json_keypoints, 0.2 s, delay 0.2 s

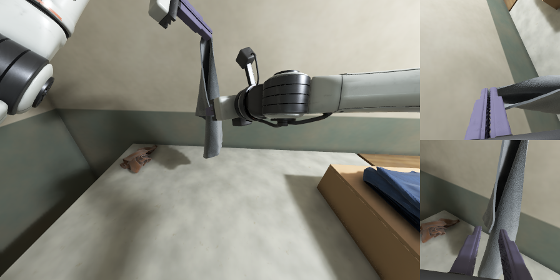R 592 37 1202, 80 47 -38, 51 -86 0, 31. L 697 72 1411, 63 -60 -50, -57 8 -82, 3. Base. Head 6 32. Camera 159 9 1358, 85 8 -52, 10 -100 0
{"right": {"points": [496.6, -18.5, 1247.8, 579.5, 59.6, 1202.1, 605.4, 15.3, 1202.2]}, "left": {"points": [622.1, 144.4, 1470.9, 690.5, 73.3, 1401.7, 703.7, 71.4, 1420.4]}, "base": [0.0, 0.0, 0.000], "head": [0.100, 0.552]}

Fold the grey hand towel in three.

{"right": {"points": [500.9, -16.1, 1245.8, 583.8, 62.0, 1200.1, 609.7, 17.7, 1200.3]}, "left": {"points": [621.9, 144.5, 1471.1, 691.2, 73.2, 1403.1, 702.7, 71.6, 1419.4]}, "base": [-0.1, 0.0, 0.000], "head": [0.099, 0.554]}
